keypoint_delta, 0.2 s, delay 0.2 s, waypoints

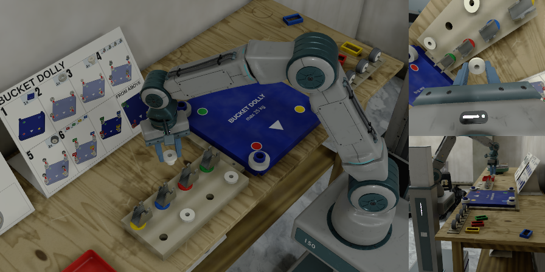R -78 1064 958, 8 100 2, -95 8 -30, 35. Base. Camera 1200, 1 72 69, 100 -1 0

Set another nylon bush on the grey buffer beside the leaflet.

R503501604492499498517498505 B500500500
